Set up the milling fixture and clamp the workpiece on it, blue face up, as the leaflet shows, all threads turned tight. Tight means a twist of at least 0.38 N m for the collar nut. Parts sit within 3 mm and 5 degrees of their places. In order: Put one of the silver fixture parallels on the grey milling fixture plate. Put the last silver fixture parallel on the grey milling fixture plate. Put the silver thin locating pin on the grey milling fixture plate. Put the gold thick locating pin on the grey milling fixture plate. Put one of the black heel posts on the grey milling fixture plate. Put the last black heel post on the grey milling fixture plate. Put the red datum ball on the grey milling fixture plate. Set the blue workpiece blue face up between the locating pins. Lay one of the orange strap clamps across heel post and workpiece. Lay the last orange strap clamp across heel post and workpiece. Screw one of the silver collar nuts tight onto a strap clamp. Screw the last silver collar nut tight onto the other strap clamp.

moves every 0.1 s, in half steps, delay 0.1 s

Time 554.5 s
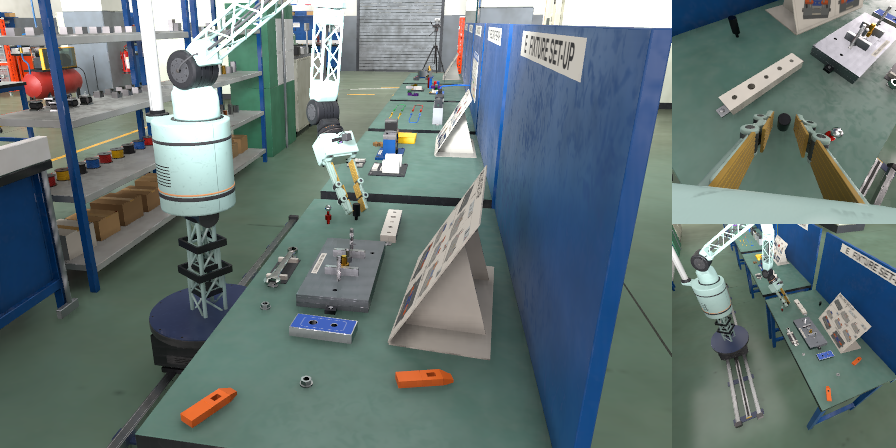C520 R515631658530578445412500453042e489447705

R500500500
hold
hold
R500498500
R500484500
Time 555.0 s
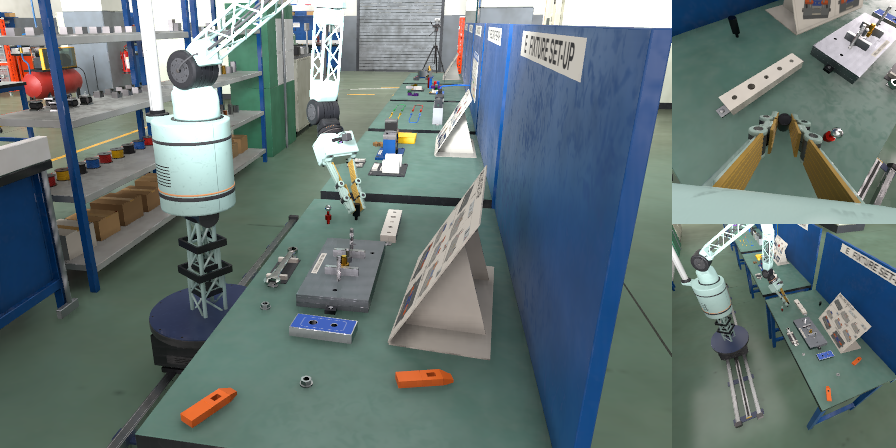C520 R515631658530578445412500453023e489447705

R500466500500500500496
R499446498
R500430493
R499414479500506500500
R496404464500510500500
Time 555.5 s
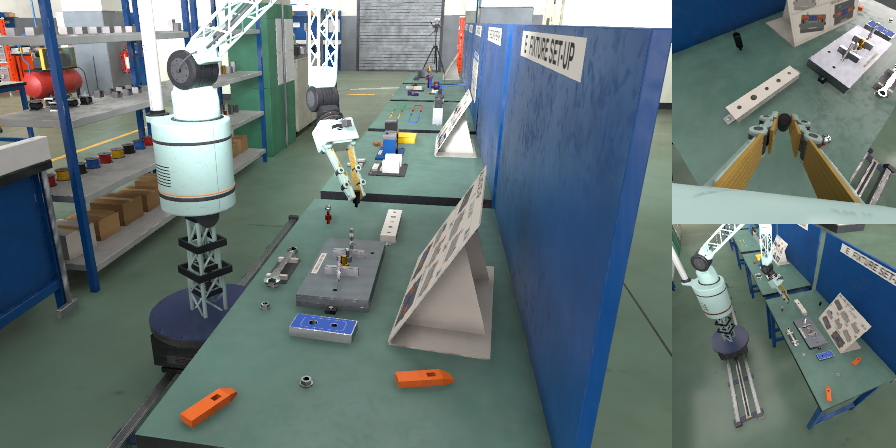C520 R515615656529578444411500454023e479432709

R494412442500514500500
R492428424498516501500
R491450408498516501500
R488466400497516499500
R487482394497516499500
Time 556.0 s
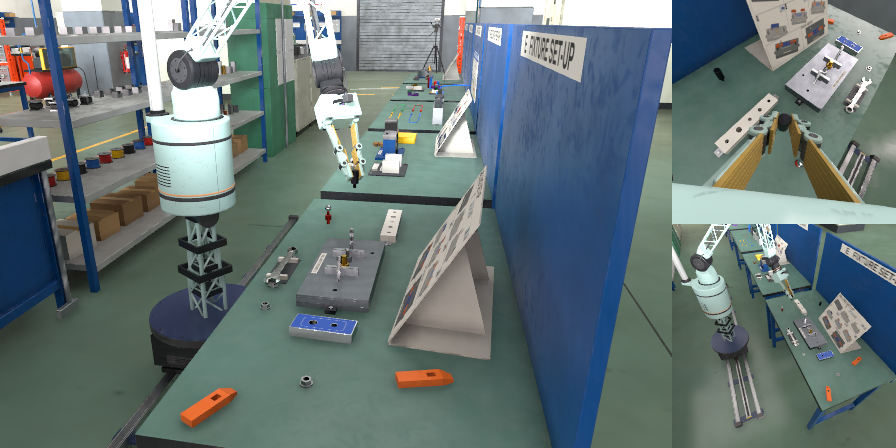C520 R513597634521579442406500467023e463419706

R486494393497514499500
R486498393496514500500
R487498394494516499500
R489498393494516499500
R487500392496516500500
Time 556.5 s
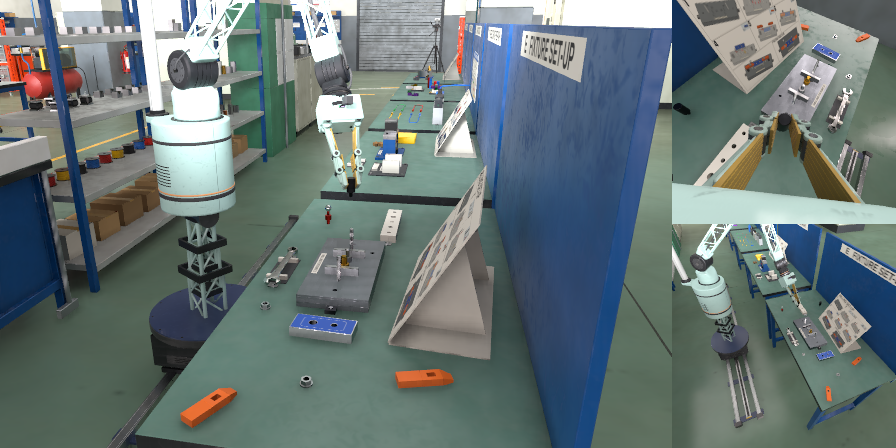C520 R509596605512578439402500481023e459425692

R486500393497514499500
R486500393497514499500
R485498391494514499500
R487500392496514500500
R487498392496516500500
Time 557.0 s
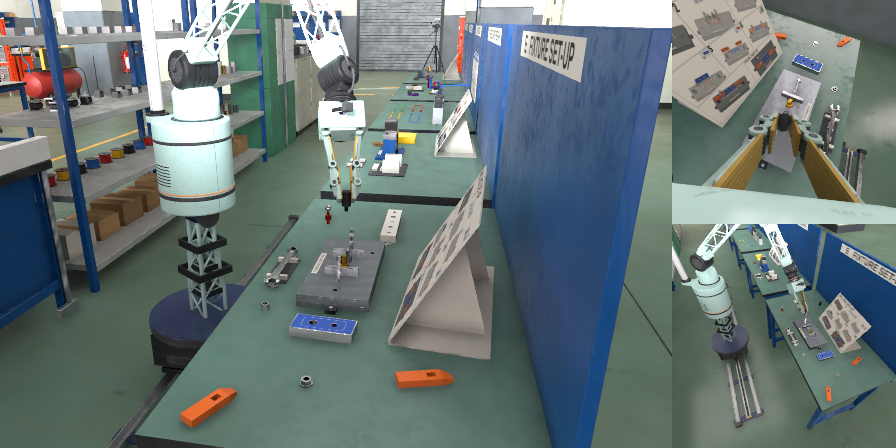C520 R506597575503579438400500494023e456434678

R486500393496516500500
R486500393494514499500
R487502392494514499500
R487508392494514499500
R487518394496514500500
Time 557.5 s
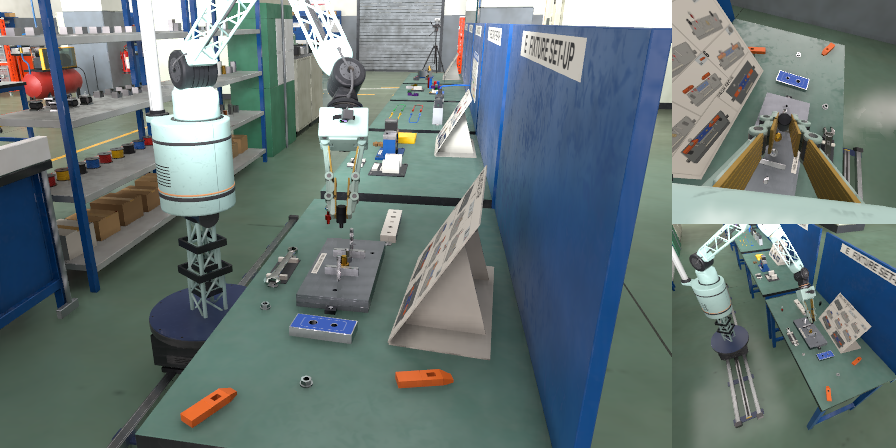C520 R503597545494579439400500510023e455448663

R486536400493514500500
R488552410493514500500
R491566434493510500500
R494568461
R496564479493500500500
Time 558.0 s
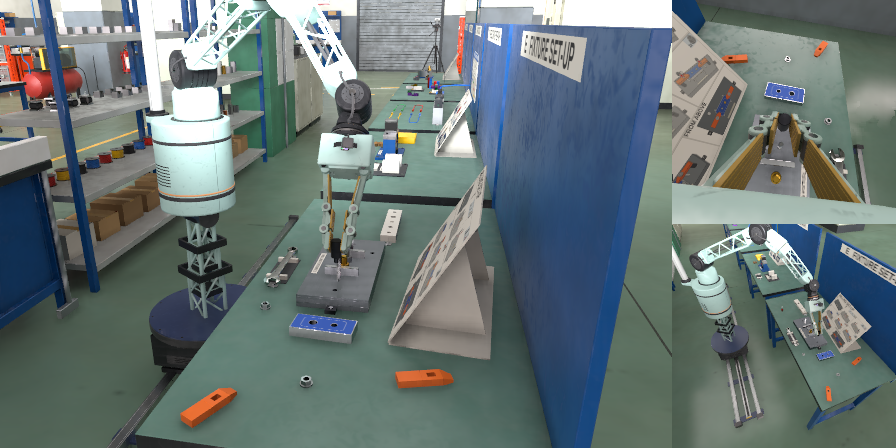C520 R500611525487579440402500520023e457470650

R497558492
R499546498
R499532503
R499516503
hold
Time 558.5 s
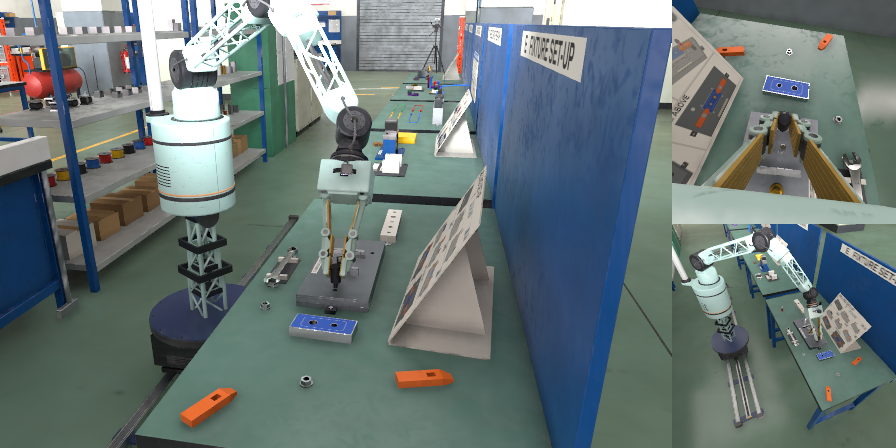C520 R500622523487578438402500520023e459478648

hold
hold
R498502501
R498504504
R498506504
R498504501
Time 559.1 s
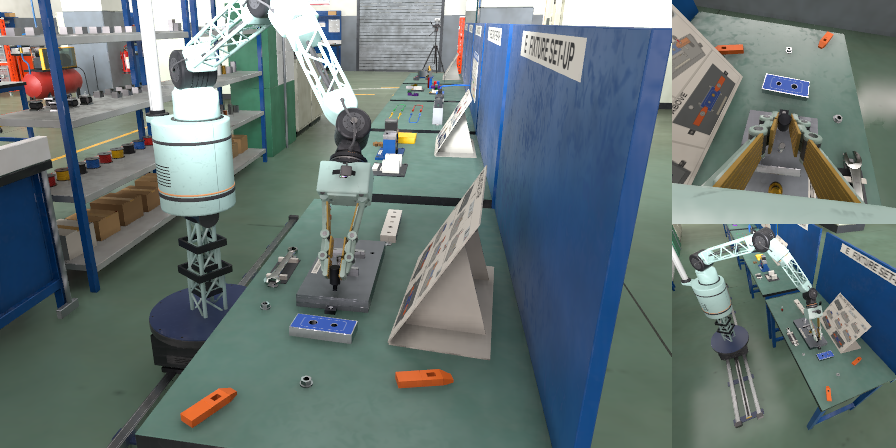C520 R500623524488578438402500520023e459478647

R500506500
R500506500
R500510500
R498514501
R498512501
